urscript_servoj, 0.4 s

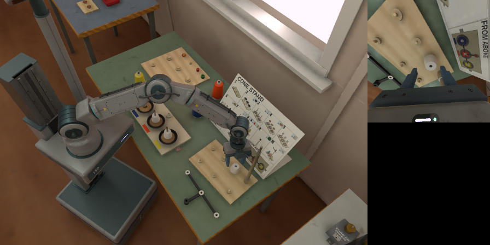R joints -46 66 -36 60 25 59 64, 675 296 88, 13 -15 -98, 74 68 0, 59. Torso joints 496. Base. Camera 787 -326 1236, -30 49 -82, 85 52 0
servoj([-0.7991, 1.1540, -0.6317, 1.0448, 0.4445, 1.0239, 1.1186])
rq_move(117)
set_torso([0.496])
set_base([0.000, 0.000, 0.0000])

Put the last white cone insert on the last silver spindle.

servoj([-0.7814, 1.1843, -0.6254, 1.0060, 0.4486, 1.0205, 1.1227])
set_base([0.000, 0.000, 0.0004])
